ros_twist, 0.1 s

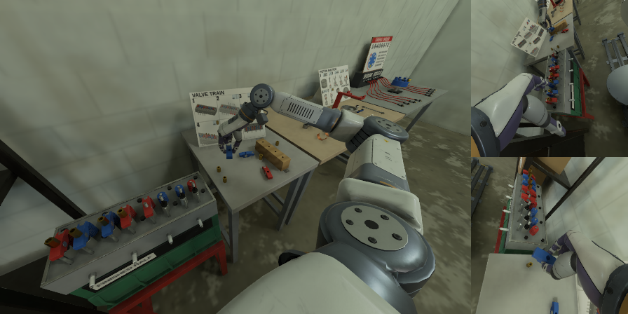R 487 -336 188, 1 2 -100, 59 80 2, 7, tips 15 33 124, 16 64 125, 7 45 62, -10 43 56, -22 42 51. L 409 284 320, 1 0 -100, -34 94 0, 96, tips 15 12 123, 21 -106 124, 4 -106 125, -13 -107 122, -28 -104 102. Base. Head -40 40. Camera 115 -55 549, 59 -49 -64, -64 -77 0

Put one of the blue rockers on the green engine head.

right_twist: {linear: {x: 0.025, y: 0.246, z: 0.003}, angular: {x: -0.02, y: 0.00, z: 0.46}}
right_gripper: {position: 0.000}
right_thumb: {thumb_x: 0.000, thumb_y: 0.000, thumb_z: 0.000}
right_index: {index_x: 0.000, index_y: 0.000, index_z: 0.000}
right_middle: {middle_x: 0.000, middle_y: 0.000, middle_z: 0.000}
right_ring: {ring_x: 0.000, ring_y: 0.000, ring_z: 0.000}
right_little: {little_x: 0.000, little_y: 0.000, little_z: 0.000}
left_twist: {linear: {x: 0.000, y: 0.000, z: 0.000}, angular: {x: 0.00, y: 0.00, z: 0.00}}
left_gripper: {position: 0.096}
left_thumb: {thumb_x: 0.000, thumb_y: 0.000, thumb_z: 0.000}
left_index: {index_x: 0.000, index_y: 0.000, index_z: 0.000}
left_middle: {middle_x: 0.000, middle_y: 0.000, middle_z: 0.000}
left_ring: {ring_x: 0.000, ring_y: 0.000, ring_z: 0.000}
left_little: {little_x: 0.000, little_y: 0.000, little_z: 0.000}
cmd_vel: {linear: {x: 0.000, y: 0.000}, angular: {z: 0.00}}
head: {pan: 0.00, tilt: 0.00}
